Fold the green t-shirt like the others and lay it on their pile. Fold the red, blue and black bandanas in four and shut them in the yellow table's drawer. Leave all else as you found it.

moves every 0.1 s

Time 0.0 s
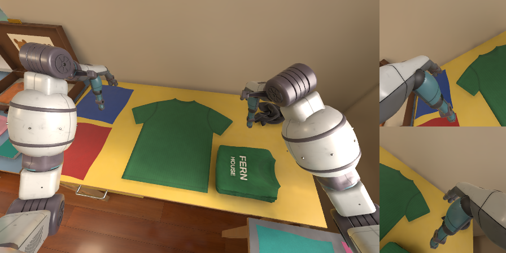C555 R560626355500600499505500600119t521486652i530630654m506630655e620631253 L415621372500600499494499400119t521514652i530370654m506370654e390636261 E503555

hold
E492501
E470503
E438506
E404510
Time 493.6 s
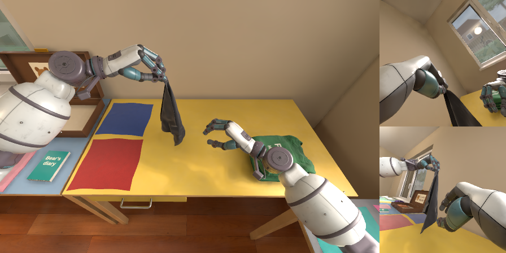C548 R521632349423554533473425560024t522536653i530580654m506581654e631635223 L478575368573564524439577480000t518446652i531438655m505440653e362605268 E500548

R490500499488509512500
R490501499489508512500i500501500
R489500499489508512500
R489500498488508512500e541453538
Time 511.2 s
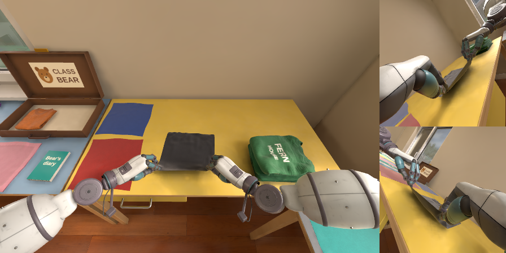C548 R525663330460579547450438560000t519554652i531564655m504558654e656576270 L464663330546579541442562447000t518446652i531438655m505440653e347605217 E500548

Re506515479
Re505515480
Re504515480
Re503515480
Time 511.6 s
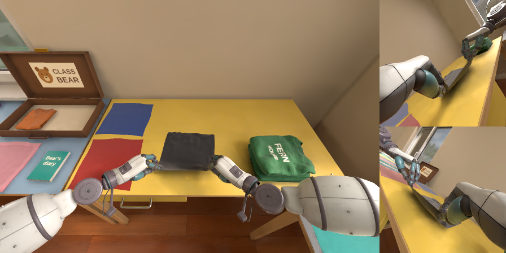C548 R525663330460579547449438560000t519554652i531564655m504558654e658582262 L464663330546579541442562447000t518446652i531438655m505440653e346605218 E500548

Re503514480
Re502514481
R501500501500500500500e502515481
R501500501e501515481
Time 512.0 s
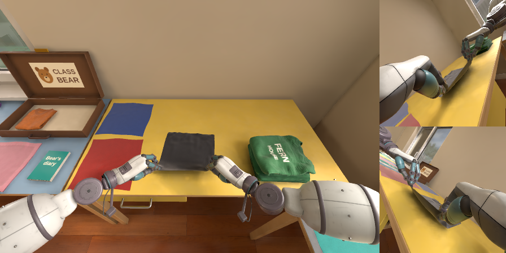C548 R525663330460579547449438560000t519554652i531564655m504558654e658588255 L464663330546579541442562447000t518446652i531438655m505440653e347605217 E500548

Re501514482
Re500513482
Re499514482
Re499514482
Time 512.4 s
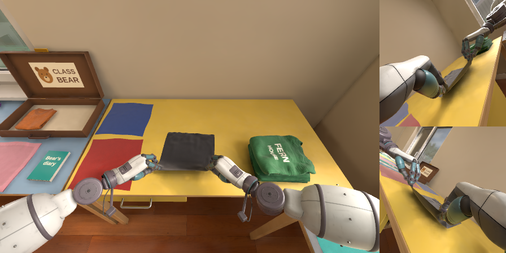C548 R525663330460579547449438560000t519554652i531564655m504558654e658594248 L464663330546579541442562447000t518446652i531438655m505440653e347605217 E500548

Re498515482
Re498514482
Re497514482
Re497514482
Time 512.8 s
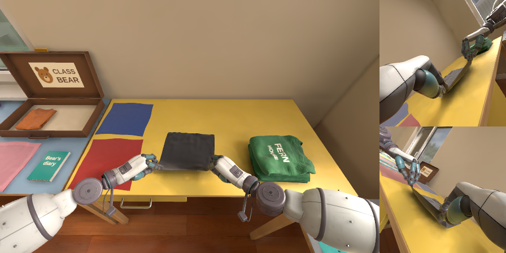C548 R525663330460579547449439560000t519554652i531564655m504558654e657599241 L464663330546579541442562447000t518446652i531438655m505440653e347605217 E500548

R501500501e496514482
Re496514483
Re495514483
Re495514483
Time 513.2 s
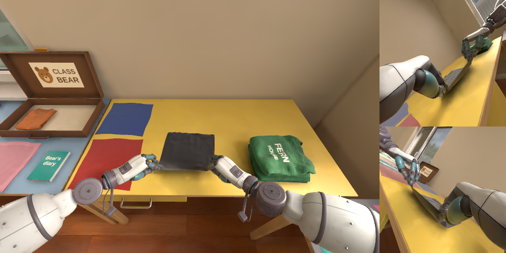C548 R525663330460579547449439560000t519554652i531564655m504558654e656605234 L464663330546579541442562447000t518446652i531438655m505440653e346605218 E500548

Re494513484
Re494513485
R501499501e494512485
Re494512486
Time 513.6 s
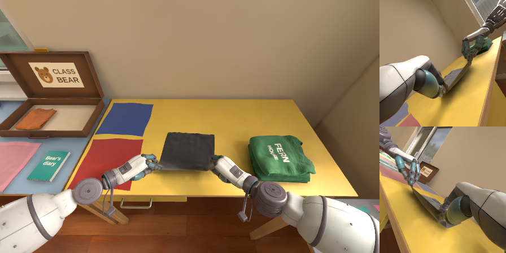C548 R525663330460579547449438560000t519554652i531564655m504558654e653610228 L464663330546579541442562447000t518446652i531438655m505440653e347605217 E500548

Re495510488
hold
R501499501
hold
hold
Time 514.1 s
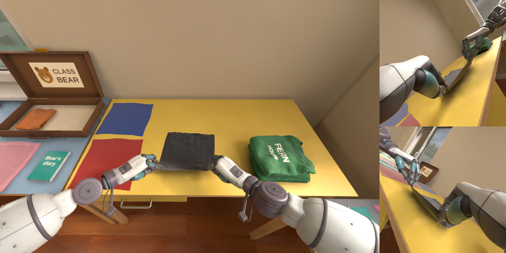C548 R525663330460579547449438560000t519554652i531564655m504558654e652612225 L464663330546579541442562447000t518446652i531438655m505440653e346605218 E500548

hold
Re503495505
Re505491510
Re506489513
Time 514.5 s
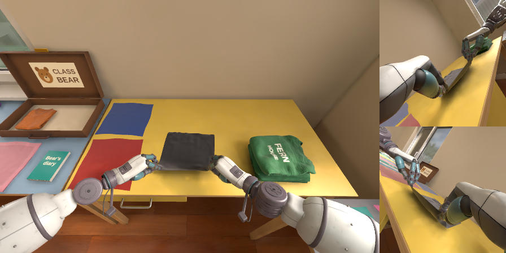C548 R525663330460579547449438560000t519554652i531564655m504558654e653611227 L464663330546579541442562447000t518446652i531438655m505440653e346605218 E500548

Re506488513 Le500500499
Re506487514
Re506487514
Re505488515
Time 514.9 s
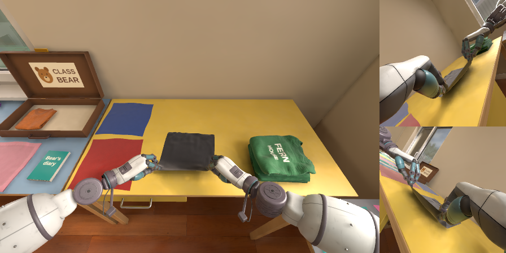C548 R525663330460579547449438560000t519554652i531564655m504558654e655607232 L464663330546579541442562447000t518446652i531438655m505440653e346605218 E500548

Re505487515
Re505486516
Re504486515 Le501501499
R501496502500496501500 L500496501500501501500e503504497
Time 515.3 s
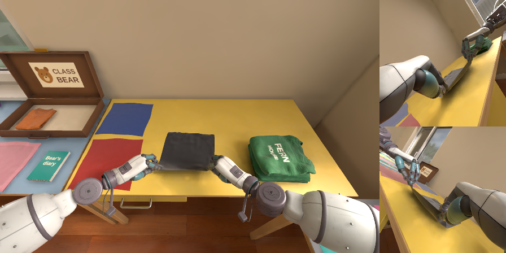C548 R525663330460579547449438560000t519554652i531564655m504558654e657602238 L464663330546579541442562447000t518446652i531438655m505440653e346605218 E500548

R502492504501491503500 L501492504499501501500e505509495
R503490506501488504500 L500489506498501502500e506510496
R502489506501488505500 L500489507e506510497
R501487507501488505500 L500488508499501502500
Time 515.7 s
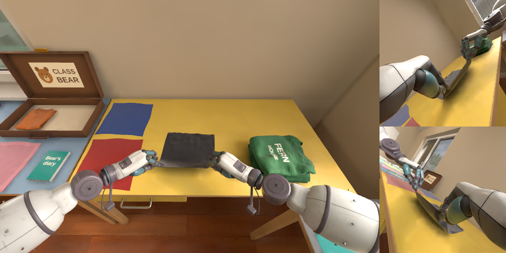C548 R525658332449575541445434551000t519554652i531564655m504558654e657603235 L464658333545580539440560447000t518446652i531438655m505440653e349608216 E500548

R502489506501490504500e477543461 L501489507498501502500
R505489507500491504500e473545463 L501487508497500502500
R506489507500492504500e474537473 L501487508496500502500
R506488509500492504500e481525488 L501487510495500503500
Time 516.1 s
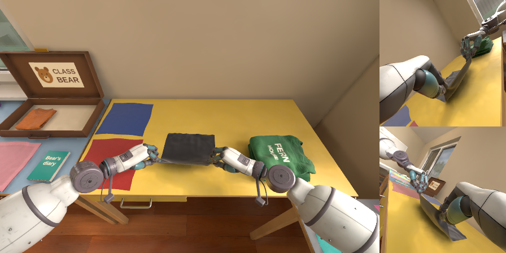C548 R526654334440572535442431544000t519554652i531564655m504558654e648618222 L465654336543583535438556444000t518446652i531438655m505440653e351612217 E500548

R504486511500493502500e493507506 L501486513495499504500
R502489512497497496500e514480526 L502490513494498504500
R501491511496502491500e528457540 L501492512495497504500
R502492510496504490500e528452541 L501493511495498504500
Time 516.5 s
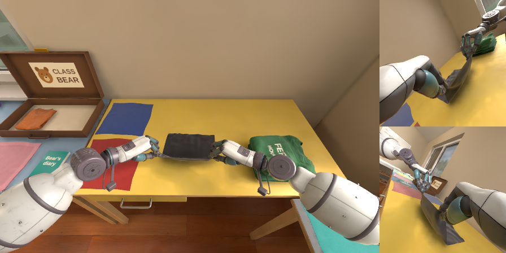C548 R526650338444577531437437545000t519554652i531564655m504558654e651613230 L466650340538588530437548439000t518446652i531438655m505440653e356618221 E500548

R501493507497504492500e517467529 L501496509496498504500
R500493507497503492500e505488515 L501495509496498503500
R499493508496504491500e493509505 L501496509495497504500
R501493511495505489500 L501495512495497505500
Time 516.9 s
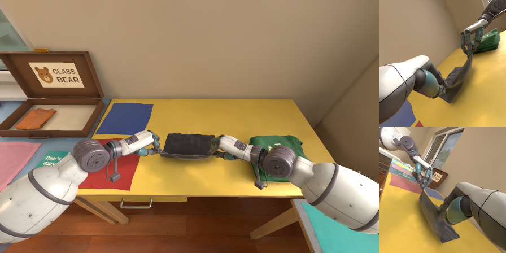C548 R526649341455585529433447552000t519555652i531564656m504558654e654607238 L466648344533591525437541434000t518446652i531437655m505439653e359621226 E500548

R501495513494506488500 L502496513494497505500
R501495514494507489500 L502496514494496504500
R502496514492508492500t506529486 L502497514493495503500
R502496513491509495500 L502498514493495502500
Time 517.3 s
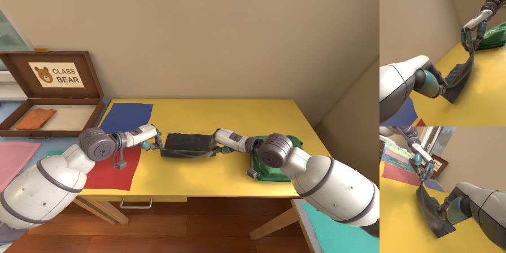C548 R528648346469592524433461563000t519555652i531565656m504558654e647616240 L467647349527594518440532427000t518445652i531437655m505439654e364625233 E500548

R502495514491510496500 L502497514493495502500
R501496514490510497500 L502498514493494502500
R502496515490510497500 L501498514493494502500
R502497514490510497500 L502498515493494502500e515507519
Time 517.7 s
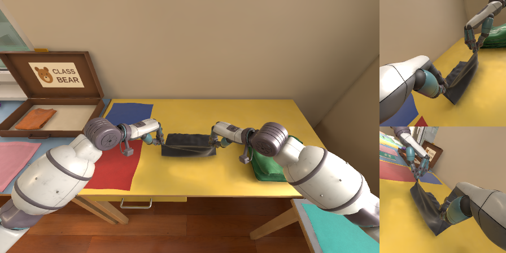C548 R528646351476596515441474576000t519555652i531565656m504558653e640621246 L468647354524596511445523420000t518445652i531437655m505439654e369628241 E500548

R502498514490510497500 L502499515493494502500e515506520
R502498514490510497500 L502499515493494501500e514505520
R501500514491510498500 L501500515493494501500e513504520
R501500515492510500500 L502500515493493500500
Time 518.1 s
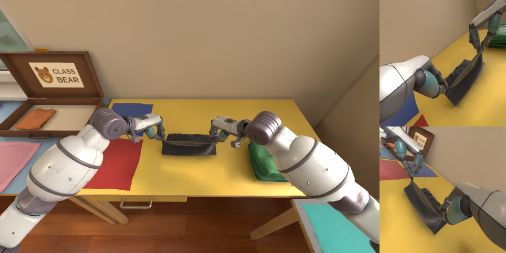C548 R529646356480598504452486587000t519555652i531565656m504558653e634623254 L469646360523597503452514413000t518445652i531437655m505439654e375630249 E500548

R502502515492511502500 L502502515492492499500
R502503514492511503500 L502503515492492499500
R502506514492512503500 L501505515493492499500
R502506515493512502500 L502506515493492499500
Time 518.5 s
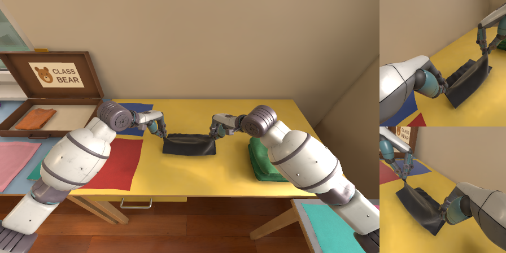C548 R529648362476597496467495594000t519555652i531565656m504558653e629626258 L469648366524597495462505408000t518445652i531437655m505439654e380632256 E500548

R502508515493511502500 L501508515493491499500
R502508515493511503500 L502508516493491499500
R502510515492512503500 L502509516493491499500
R502511516492512503500 L502510517493492498500
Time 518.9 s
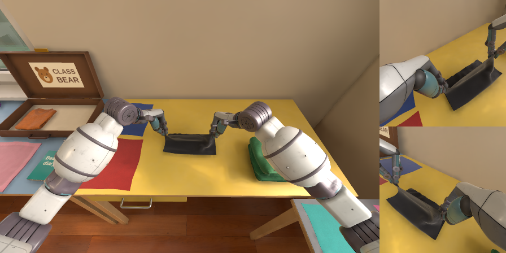C548 R530651368471595490482505598000t519555652i531565656m504558653e623629262 L470651372528595488474495404000t518445652i531437655m505439654e386633261 E500548

R502513517494511503500 L501513518494491497500
R503515518495512503500 L501516518495491497500
R503518517496512504500 L502519517495491497500
R502518516496510504500 L501518516496492497500
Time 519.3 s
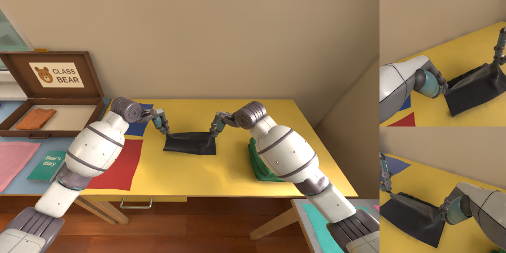C548 R531658375464593488497512599000t519555652i531565656m504558653e617633264 L471658379534593484485488402000t518445652i531438655m505439654e392635265 E500548

R502515512498507502500 L501514513497493498500
R501509508499505501500 L500509508498496499500
R500504503 L500504504
L500501501501499500500
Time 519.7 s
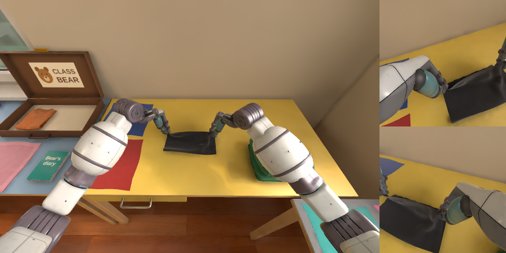C548 R531661378462592488503514599000t519555652i531565656m504558653e614634264 L471661382536592483489485402000t518445652i531438655m505439654e396636267 E500548

L500499500
hold
hold
R500501501 L500501500
R500504502 L500504502
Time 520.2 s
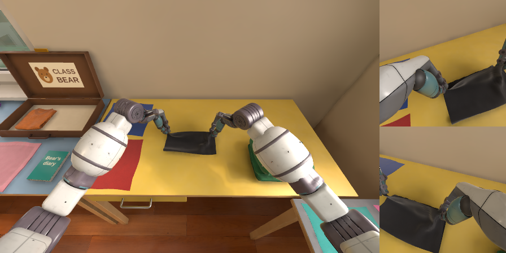C548 R531661378462592488503514599000t519555652i531565656m504558653e614634264 L471661382536592484490487401000t518445652i531438655m505439654e396637266 E500548

R500506504 L500506505
R501508506 L501508507
R501509507 L501508507
R501509506 L500509506
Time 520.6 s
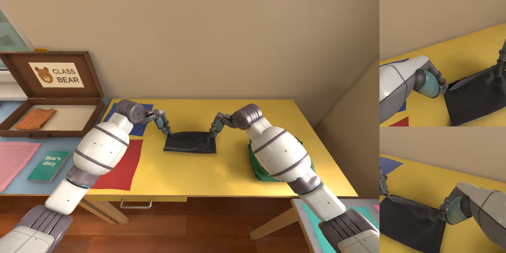C548 R531664380462592488503514599000t519555652i531565656m504558653e613635265 L471664384536592484490486401000t518445652i531438655m505439654e397637267 E500548

R501508505 L500508506
R501505504 L500506504
R500504503 L501504503
hold
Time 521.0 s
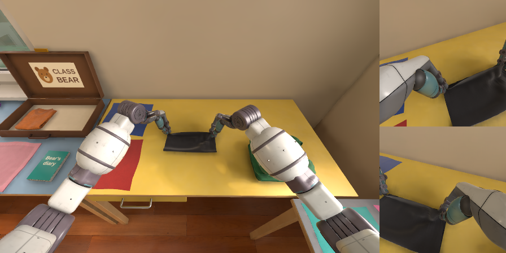C548 R532667381462592488503514599000t519555652i531565656m504558653e612635266 L471667386536592484490486401000t518445652i531438655m505439654e398637268 E500548

hold
hold
hold
R501500499501500499500 L500500499501500501500
R502500497502500498500 L500500498502500502500
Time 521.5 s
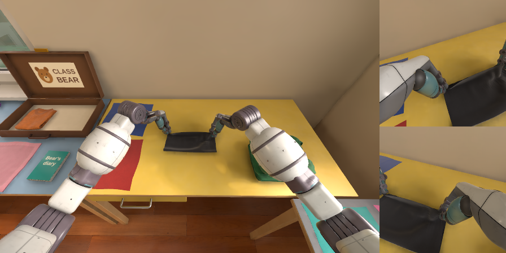C548 R532667381463592489503513599000t519555652i531565656m504558653e612635265 L472667386535592484490487401000t518445652i531438655m505439654e398637268 E500548

R503500495502500498500 L500500497502500502500
R502499495502500498500 L500500497502500502500
L500500498
hold
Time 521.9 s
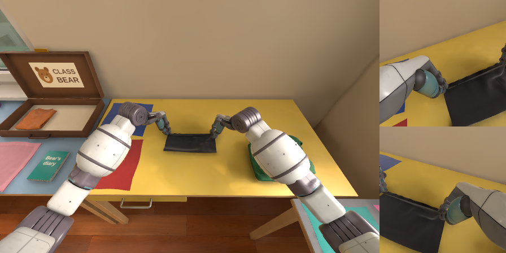C548 R532667380465593491503510599000t519555652i531565656m504558653e613635264 L471667385533593487490489401000t518445652i531438655m505439654e398637267 E500548

hold
hold
R501500500
R502500500
hold
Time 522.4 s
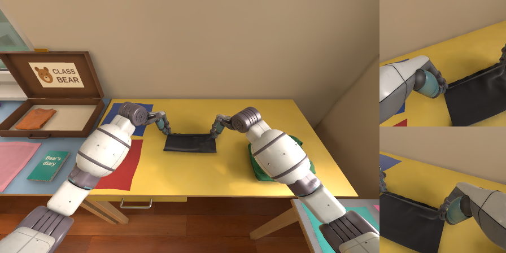C548 R533667380465593491503511599000t519555652i531565656m504558653e613635264 L471667385533593486490489401000t518445652i531438655m505439654e398637267 E500548

hold
R501500500
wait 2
R500500501t506528486i497474488m503492495 L499500501t507470486i497524489m502509495
R500500503t505517491i498483492m502498497 L499500503t506481491i498514493m501503497
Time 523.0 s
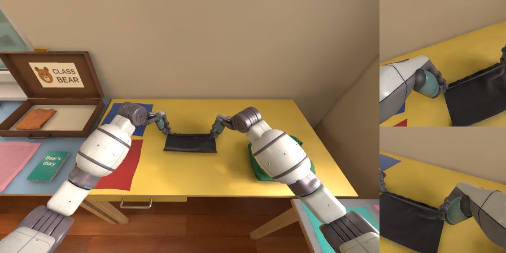C548 R533667380465593491503511599000t520555652i531565656m506558654e613635264 L471667385533593486490489401000t518445652i531438655m506438654e398637267 E500548

R500500504t503496499i499503499m501513500 L499500504t504504499i499494500m500492500
R501500504t501481502i500514500m499518501 L500500504t503519502i501483500m500484501
R501500503t502478502i499515499m500516501 L500500503t504523503i500482500m500487501
R500500503t501482502i499514499m500514501 L501500503t503520502i499484499m501488501
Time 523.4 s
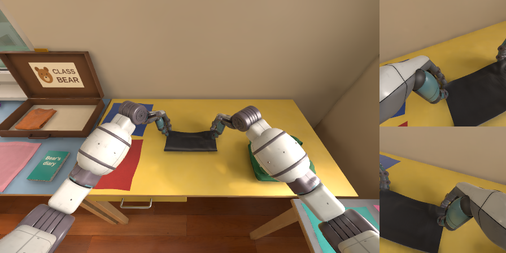C548 R533667382465593491503511599019t521537653i530578655m505576654e613635265 L471667387533593486490489401020t521463654i531421655m505424654e398637268 E500548

R500500503t500494501i499506500m501507501 L501500503t501507500i498494500
R500500504t500499500 L500500504t500501500i499499500
R500499504t500501500i500499500 L500500504t500498500m500499500
R500500503t500501500 L500500503i500501500
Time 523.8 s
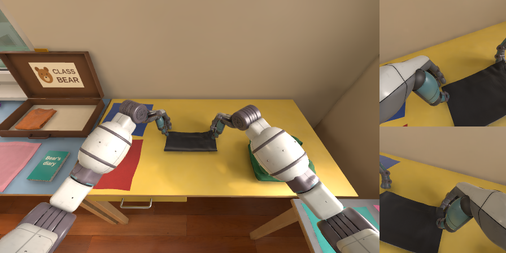C548 R533667383465593491503511599027t521534653i530581655m506582655e612635266 L471667388533593486490489401027t522466653i530418654m506419655e399637269 E500548

R500500502
hold
hold
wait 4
R499500500
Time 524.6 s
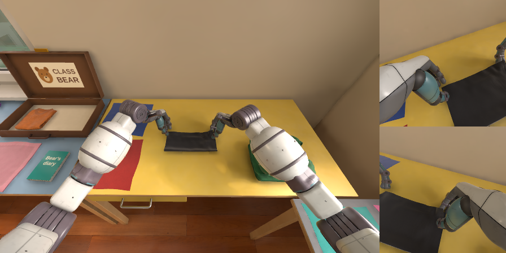C548 R533667384465593491503511599026t521534654i530581654m506582655e612635266 L471667388533593486490489401026t522466653i530418655m506419655e399637269 E500548

hold
hold
hold
R500499506502499497500 L500499506503501503500
R500498512505498493500 L500498511506502506500
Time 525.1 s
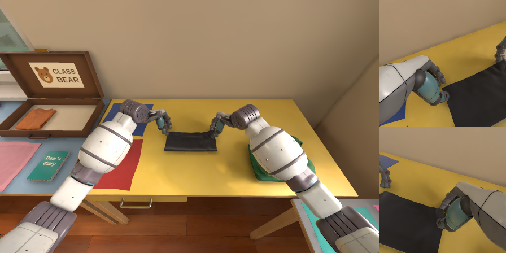C548 R533667385468594493502509600026t521534654i530581654m506582655e612635267 L471667390531594489490491401026t522466653i530418655m506419655e399637270 E500548

R500497515507498491500 L499497514508503508500
R500497514506497491500 L499496513508503508500
R501493512505495491500 L498493511506504508500
R503488511504493492500 L498489509504505507500
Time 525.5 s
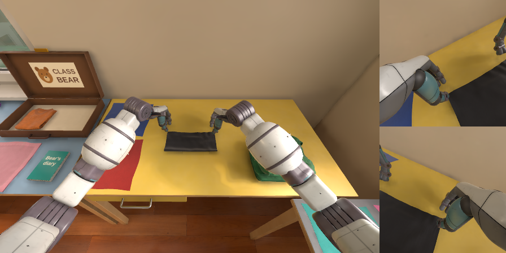C548 R534665391480598499497501600026t521534654i530581654m506582655e610633271 L470665395520598496485499401026t522465653i530418655m506419655e399635273 E500548

R503487507502493493500 L497487508503505506500
R503485506501494495500 L498486506502505505500
R502485503500495496500 L498485504501505504500
R502485503500495496500 L498484502501504504500
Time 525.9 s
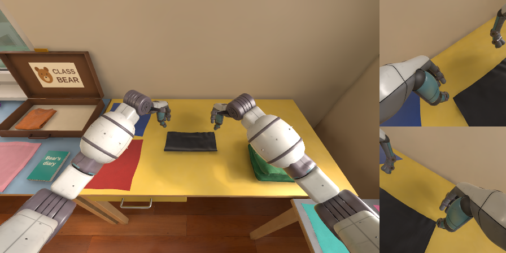C548 R535659393487599499489500599026t521534654i530581654m506582655e612629276 L469659397513599498478500402026t522465653i530418655m506419655e398631277 E500548

R502488501500496497500e506490508 L498488501500503503500
R502492501 L499492500
R501496500500499499500
L500499500500500500500
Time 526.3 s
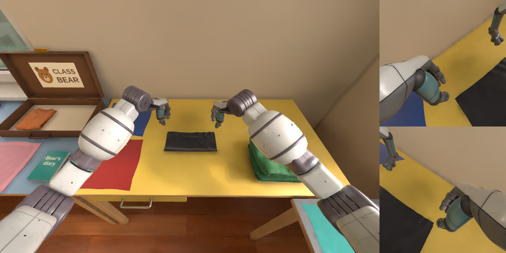C548 R536656393490599499486500599026t521534654i530581654m506582655e613626278 L468656397510599497476500403026t522465653i530418655m506419655e397629279 E500548

hold
R500500500
hold
L496496489502500501500t499502500i500498500m500498500
L489489471506500501500
